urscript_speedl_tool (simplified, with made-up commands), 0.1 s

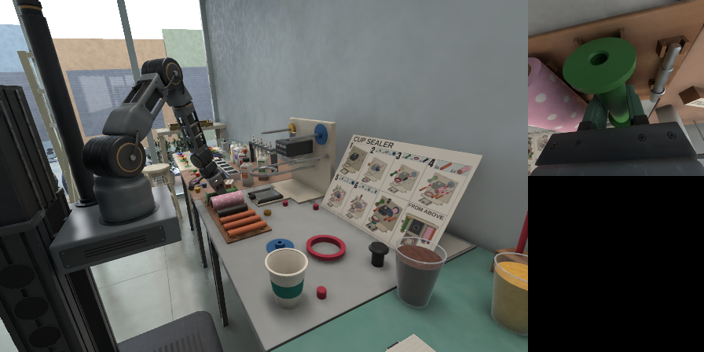R -214 412 1019, 31 94 15, -43 0 90, 31. Base. Camera 452, -2 32 95, 100 7 0

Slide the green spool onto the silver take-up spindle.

speedl(in_tool([-0.057, -0.008, -0.104, 0.05, -0.07, -0.01]), a=5)
rq_move(197)
set_base([0.000, 0.000, 0.00])
